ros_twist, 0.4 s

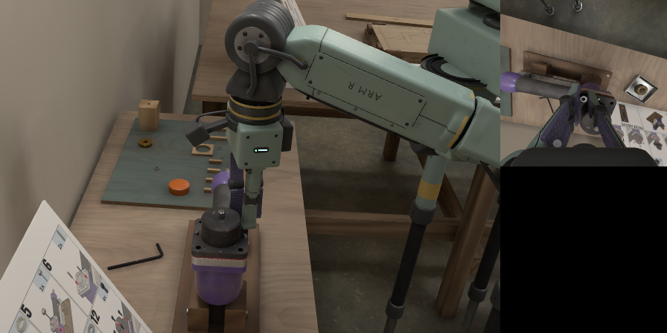R 648 146 190, 0 0 -100, 12 99 0, 12. Camera 898 758 666, -32 -79 -52, -94 34 6

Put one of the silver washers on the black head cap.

twist: {linear: {x: 0.000, y: 0.000, z: -0.005}, angular: {x: 0.00, y: 0.00, z: 0.00}}
gripper: {position: 0.010}
